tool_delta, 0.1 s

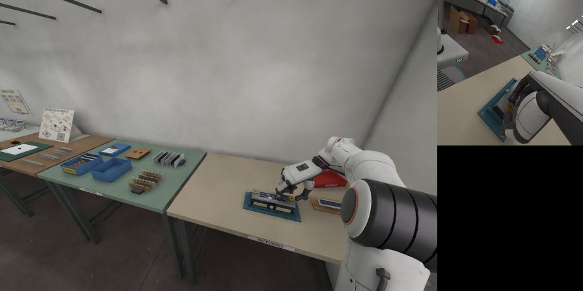R 323 513 476, -4 100 -1, -100 -4 3, 16, tips 24 40 154, 24 93 157, 9 62 105, -14 57 94, -30 56 84. Base. Camera 576, 0 45 89, 100 0 0

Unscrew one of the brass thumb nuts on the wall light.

R501499500499498525499t500500500i500499500m500500500r499500499l500500500
